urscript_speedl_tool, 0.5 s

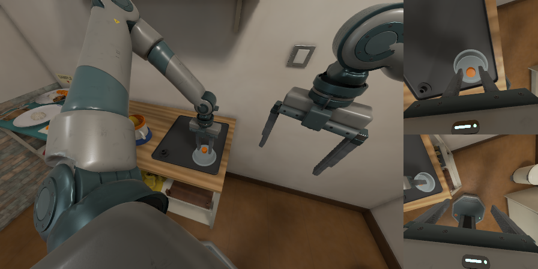R 233 292 225, 0 100 0, 75 0 -66, 128. L 13 517 434, 0 100 0, 91 0 -41, 48. Base. Camera 583, 0 69 72, 100 0 0

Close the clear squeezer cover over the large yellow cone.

speedl(in_tool([0.000, 0.000, 0.000, 0.00, 0.00, 0.00]), a=5) # right
rq_move(0) # right
speedl(in_tool([0.000, 0.000, 0.002, 0.00, 0.00, 0.00]), a=5) # left
rq_move(255) # left
set_base([0.000, 0.000, 0.000])
